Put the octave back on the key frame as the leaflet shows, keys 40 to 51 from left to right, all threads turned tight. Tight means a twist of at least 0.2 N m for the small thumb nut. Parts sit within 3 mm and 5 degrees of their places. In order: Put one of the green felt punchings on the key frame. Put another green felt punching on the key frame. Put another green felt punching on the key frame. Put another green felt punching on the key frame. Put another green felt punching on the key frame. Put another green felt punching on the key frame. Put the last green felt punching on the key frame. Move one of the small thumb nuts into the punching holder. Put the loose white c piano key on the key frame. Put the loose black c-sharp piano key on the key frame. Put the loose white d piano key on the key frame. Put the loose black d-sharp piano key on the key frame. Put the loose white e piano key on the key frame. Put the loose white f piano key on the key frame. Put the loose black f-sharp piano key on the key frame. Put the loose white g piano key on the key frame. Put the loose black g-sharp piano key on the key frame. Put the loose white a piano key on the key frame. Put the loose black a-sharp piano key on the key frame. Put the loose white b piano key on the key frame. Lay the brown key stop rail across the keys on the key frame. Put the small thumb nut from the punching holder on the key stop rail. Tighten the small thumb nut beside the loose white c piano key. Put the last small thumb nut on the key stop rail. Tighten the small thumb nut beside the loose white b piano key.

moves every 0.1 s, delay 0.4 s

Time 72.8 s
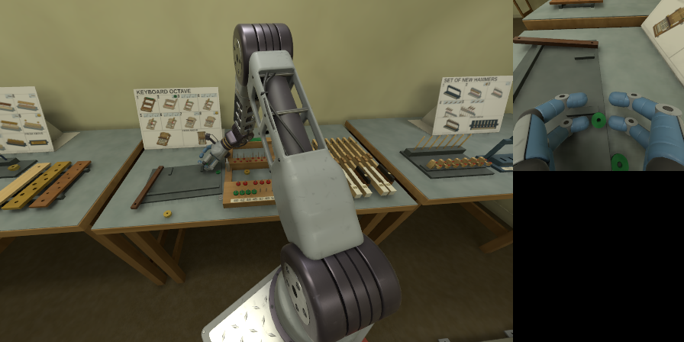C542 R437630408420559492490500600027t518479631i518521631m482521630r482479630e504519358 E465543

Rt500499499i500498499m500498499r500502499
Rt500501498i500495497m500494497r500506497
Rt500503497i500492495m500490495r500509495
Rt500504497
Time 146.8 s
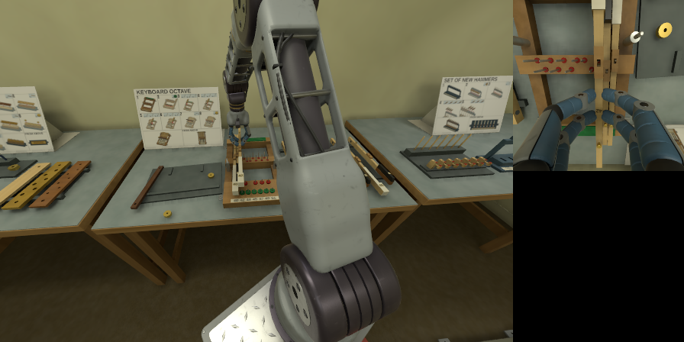C542 R482609420500600501401500490005t519490646i518512646m482511646r482490646e507500342 E465543

hold
R500503500
R500507499
R500509499
R500507500
R500504500
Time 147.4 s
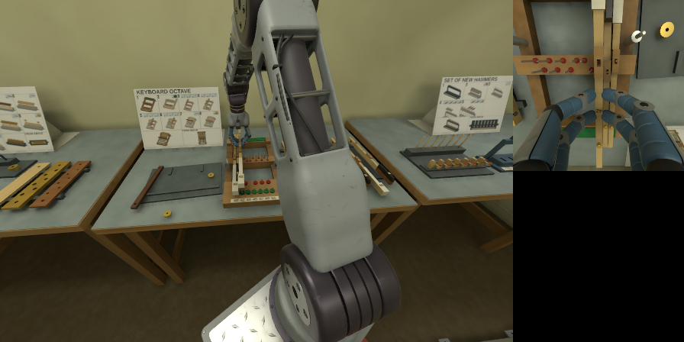C542 R482610420500600501401500490005t519490646i518512646m482511646r482490646e508500342 E465543

hold
hold
hold
R500500500502500500500
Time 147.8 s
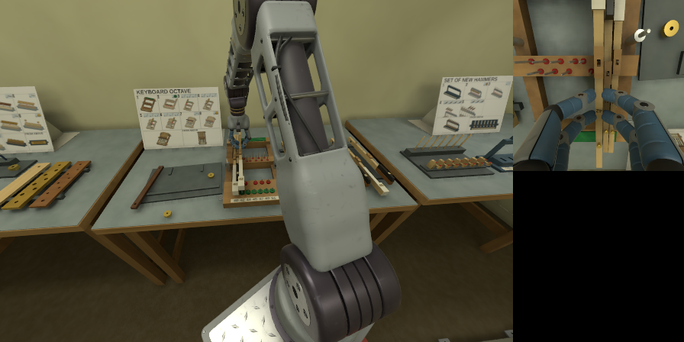C542 R482613420500600501401500490005t519490646i518512646m482511646r482490646e507501343 E465543

R500501500503500500500
R500502499504500501500i500481491m500479489r500519490
R500504499504500501500t500511495i500485494m500484493r500515493
R500504499503500500500t500504498i500495498m500494498r500505498
R500504499503500500500t500499500i500501500m500501500r500499500
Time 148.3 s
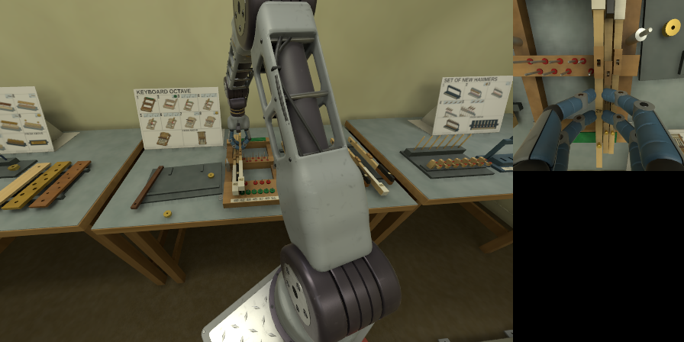C542 R482613420500600502401500490005t519490646i518512646m482511646r482490646e507501343 E465543

hold
R500500500t500499500m500501500
Ri500500499r500499500
Rt500497500i500502500m500502500r500497500
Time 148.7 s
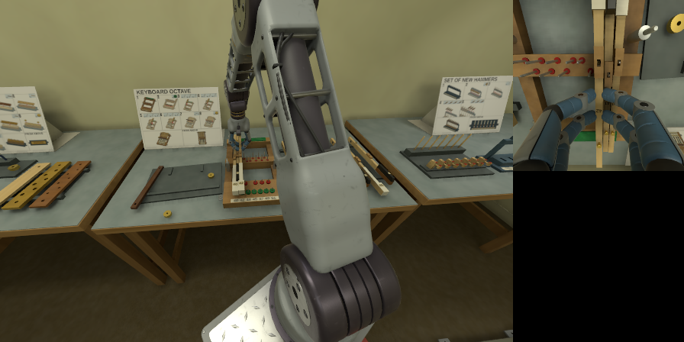C542 R482615420499600507401500490006t519490646i518512646m482511646r482489646e507499342 E465543

Rt500494500i500505500m500505500r500495500
Rt500494500i500505500r500495500
Ri500503500m500503500
Rt500499500
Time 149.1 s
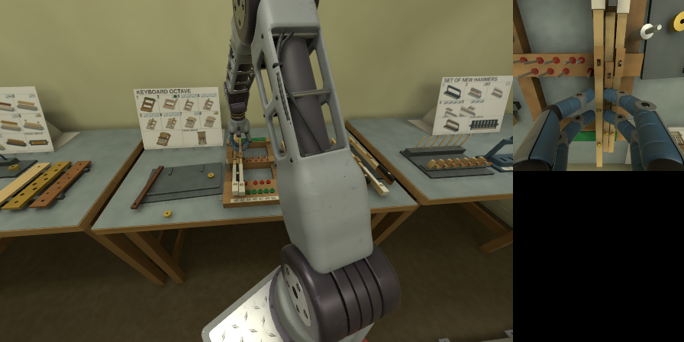C542 R482615420499600509401500490010t519488646i518514646m482513646r482487646e507499341 E465543

hold
hold
R500493500
R502484499
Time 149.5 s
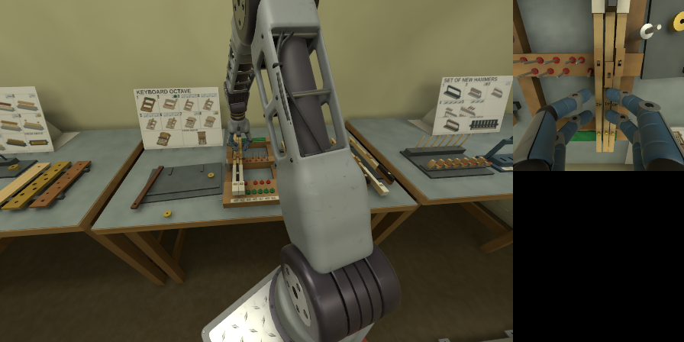C542 R482615420499600509401500490020t519482647i518518646m482518646r482482646e507499341 E465543

R509478497
R519478494499500500500t500501500m500499500r500501500
R534485490t500502500i500498500m500498500r500502500
R547496486499500500500t500507498i500490497m500490497r500510497
R555502483498500499500t500501500i500498500m500499500r500501500
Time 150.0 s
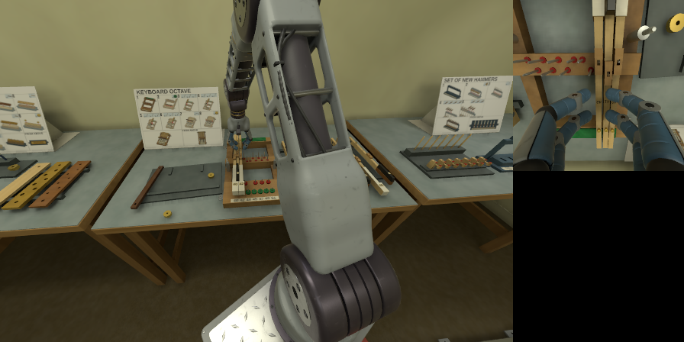C542 R482612419499600509401500490020t519482646i518518646m482518646r482482646e508498340 E465543

R558503482498500499500i500500501r500499501
R558503481498500500500t500497501
R558504481i500502501
R558504482498500499500
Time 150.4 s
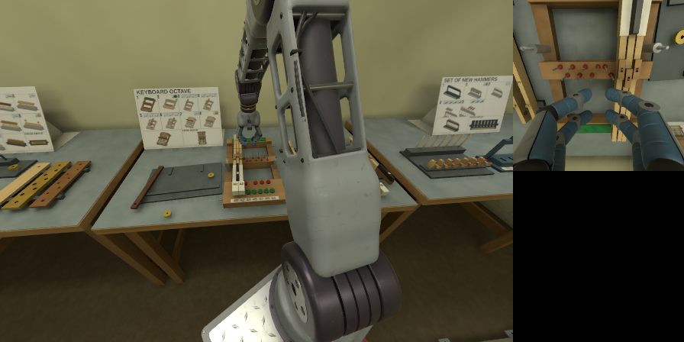C542 R496606415499600508401499490015t519485646i518516646m482515646r482484646e515492334 E465543

R559503482
R558503482498499499500
R558503481
R558504482498500499500
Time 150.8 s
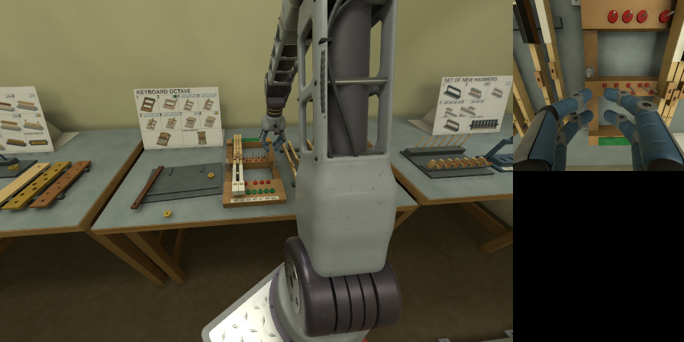C542 R520608407499600506401499490016t519484646i518516646m482516646r482484647e526487330 E465543

R558503481
R558504482498500499500
R558503482
R555504483498500500500
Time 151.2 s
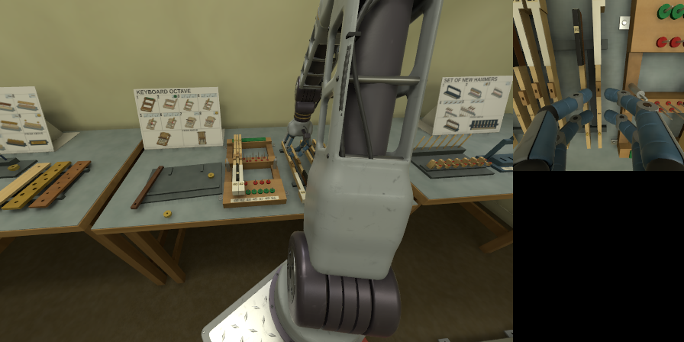C542 R545609400499600504401500489016t519484646i518516647m482516646r482484647e537486327 E465543

R550505484
R537512488499500499500
R524517492
R512518496
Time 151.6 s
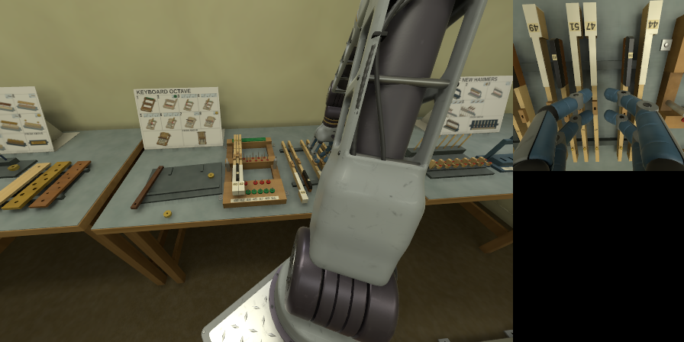C542 R573611391499600502401500489016t519484646i518516647m482516646r482484647e551486324 E465543

R504514499
R500508500
hold
hold
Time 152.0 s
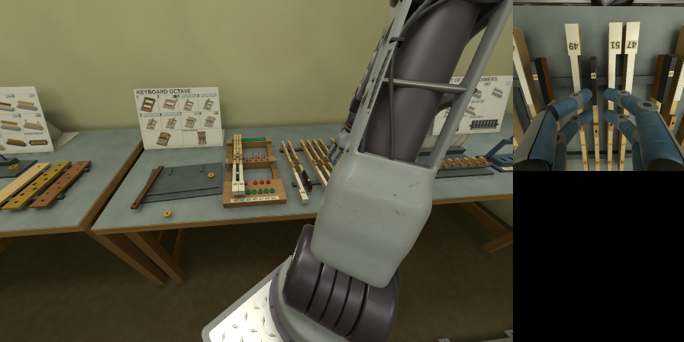C542 R587615386500600500401500489016t519484646i518516647m482516646r482484647e557488325 E465543

hold
hold
R500505500
R501510499t500501500i500498500m500499500r500502500
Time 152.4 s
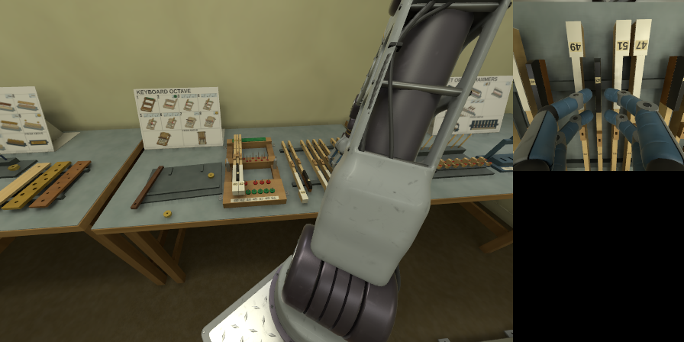C542 R588619386500600500401500489016t519484646i518516647m482516646r482484647e558490327 E465543

R501512498t500505500i500495500m500496500r500505500
R500510499
R500506500t500505500i500495500m500496500r500505500
Rt500505500i500495500m500496500r500505500
Rt500499500i500499500m500496500r500505500
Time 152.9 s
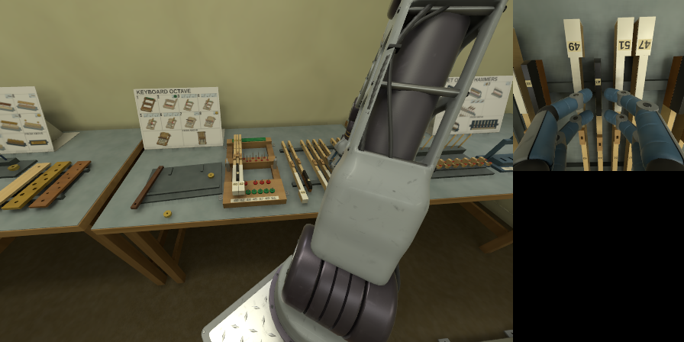C542 R588622386500600500401500489015t519484646i518516647m482515646r482484647e559491328 E465543

Rt500505498i500492497m500493497r500508497
Rt500515492i500477488m500478489r500522488
Rt500525486i500465478m500467479r500534477
Rt500526484i500463474m500464475r500537474
Rt500525485i500463475m500464476r500536475
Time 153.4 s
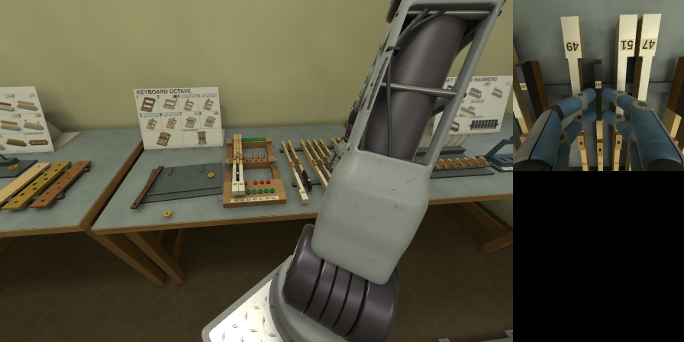C542 R588624386500600500401500489007t519489647i518512647m482512647r482489647e559492329 E465543

R500499500r500535476
R500492500m500465477
R499483500
R497474501500500500500
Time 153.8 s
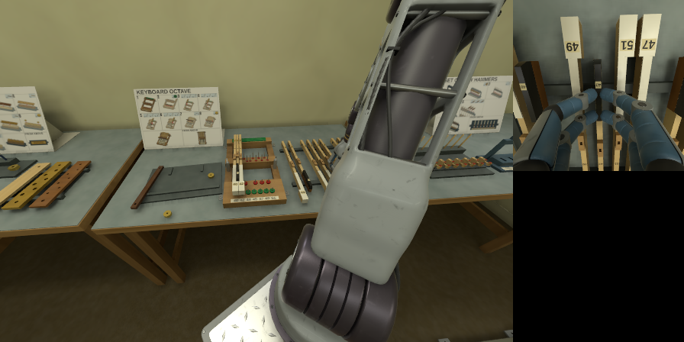C542 R588624386500600500401500489002t519491645i518510646m482510646r482491646e560492329 E465543

R491471501
R475476500
R459485499
R449489499
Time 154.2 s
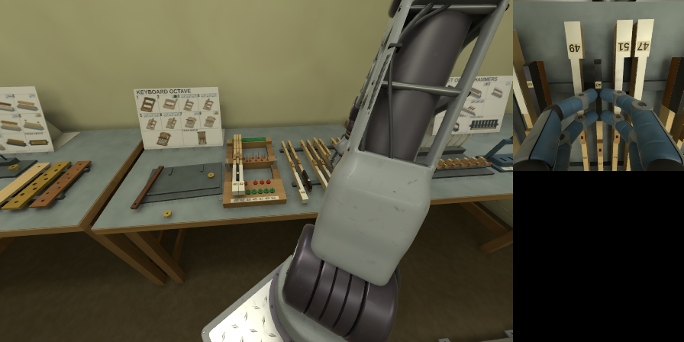C542 R588618386500600500401500489002t519491645i518510646m482510646r482491646e557489326 E465543

R445490499500501500500
R443489499
R444489499
R444489499
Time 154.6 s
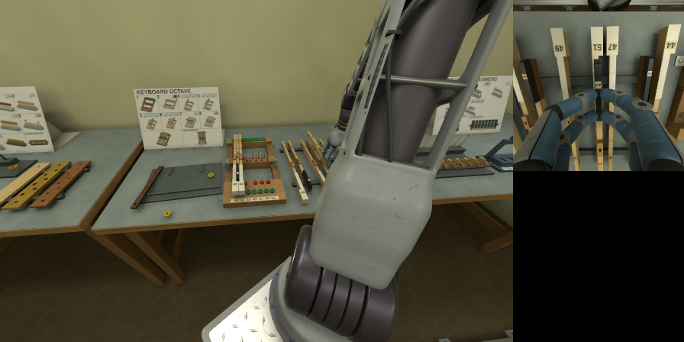C542 R575611385500600500401500489002t519491645i518510646m482510646r482491646e551485322 E465543

R444490500
R443490500500501501500
R444490499
R444489499
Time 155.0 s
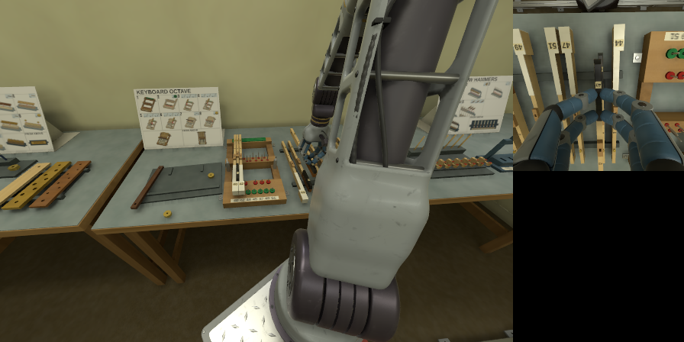C542 R551606385501600500401501490002t519491645i518510646m482510646r482491646e540481317 E465543

R444490500
R443490500
R444490499500501500500
R446492500
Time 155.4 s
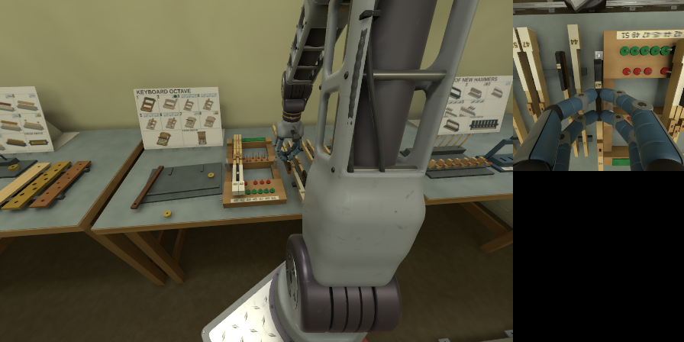C542 R527602384501600499400501491002t519491645i518510646m482510646r482491646e530479314 E465543

R451497499
R463510500
R476521499
R489522500500500501500
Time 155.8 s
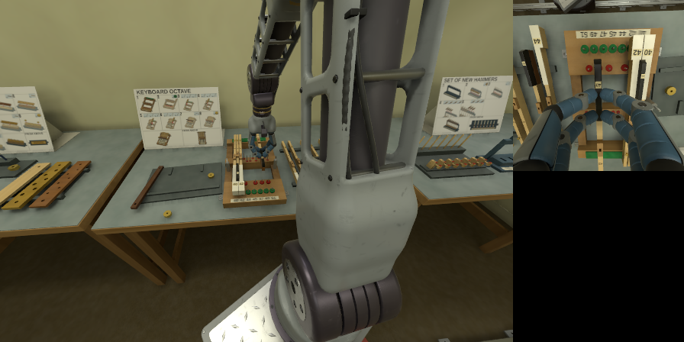C542 R503597384501600499400501492002t519491645i518510646m482510646r482491646e522479312 E465543

R497515500
R500509500
hold
hold
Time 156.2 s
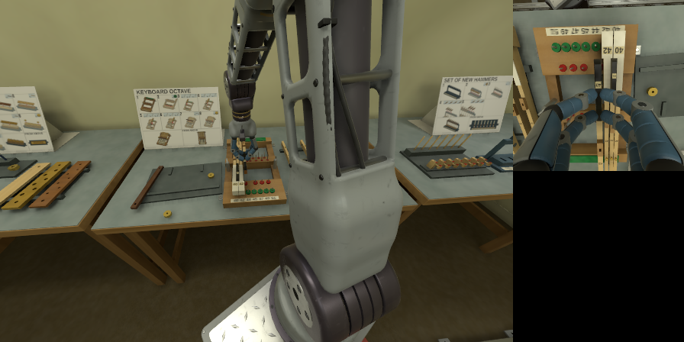C542 R489603384501600499400501492002t519491645i518510646m482510646r482491646e514481315 E465543

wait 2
R500503500501500500500
R500507500
R500508500
R500507500
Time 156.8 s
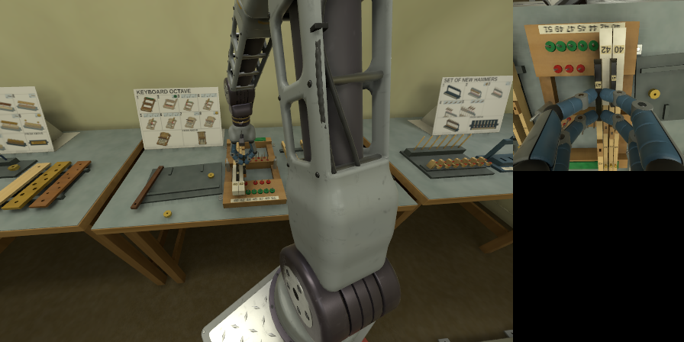C542 R489606384500600499400500492002t519491645i518510646m482510646r482491646e513482318 E465543

R500504500
hold
R500500500
hold
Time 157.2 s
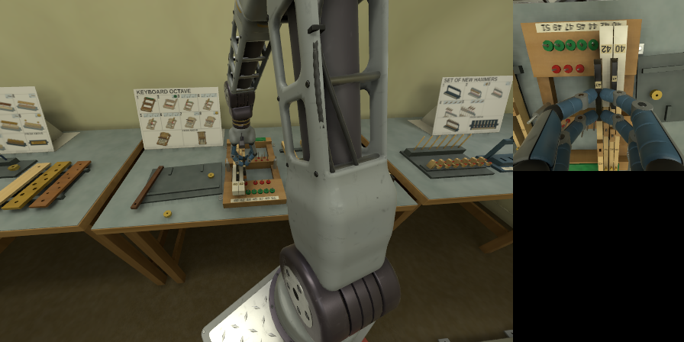C542 R489608384500600499400500492002t519491645i518510646m482510646r482491646e513483319 E465543

R500501500
R500504500
R500508500
R500511500
R500511500t500518490i500471483m500472483r500528483
R500510500t500506498i500489496m500490496r500510496
